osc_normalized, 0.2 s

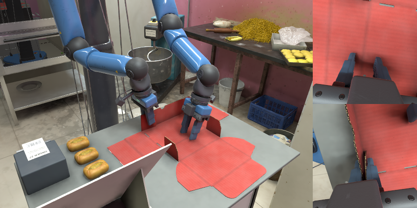R 465 -61 73, 0 21 -98, 100 2 1, 12. L 593 25 50, 0 -31 -95, -100 1 0, 39. Base. Camera 1125 -507 604, -70 51 -50, 59 81 0

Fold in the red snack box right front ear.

[0.000, 0.000, 0.000, 0.000, 0.000, 0.000, 0.43, 0.000, 0.000, 0.000, 0.000, 0.000, 0.000, 0.16, 0.000, 0.000, 0.000]
